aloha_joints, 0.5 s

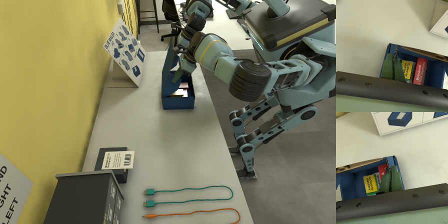R joints 149 26 -115 111 -104 67 93, 560 -97 986, 55 -1 -83, -6 -100 -2, 2. L joints 134 34 -98 113 -112 80 84, 562 124 984, 55 1 -84, 4 -100 2, 2. Torso joints 376. Base. Camera 588 888 1527, 1 -71 -70, -100 2 -3
[2.331, 0.600, -1.707, 1.973, -1.951, 1.398, 1.474, 0.02, 2.594, 0.449, -2.010, 1.941, -1.817, 1.175, 1.617, 0.02, 0.376, 0.000, 0.000, 0.000]

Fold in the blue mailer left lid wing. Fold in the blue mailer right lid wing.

[2.253, 0.637, -1.830, 2.275, -2.468, 1.483, 1.845, 0.00, 2.560, 0.404, -2.133, 2.224, -2.336, 1.325, 2.128, 0.00, 0.377, 0.000, 0.000, 0.000]
